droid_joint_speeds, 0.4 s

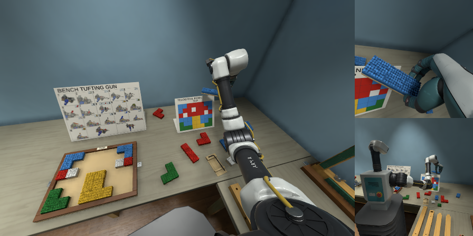R joints 54 37 91 9 -109 32, 539 -523 260, 0 0 -100, 68 -73 0, 34, tips 15 22 124, 24 71 125, 6 71 125, -10 43 56, -22 42 51. Torso joints 258. Base. Head -26 38. Camera 126 -44 600, 64 -34 -69, -43 -90 5

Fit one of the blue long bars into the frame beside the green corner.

[0.00, 0.01, -0.02, 0.01, 0.02, 0.00, 0.80, 0.000, 0.000, 0.000, 0.000, 0.000, 0.000, 0.000, 0.000, 0.000, 0.000, 0.000, 0.000, 0.000, 0.000, 0.000, 0.000, -0.185, 0.142, 0.562, 0.00, 0.00]
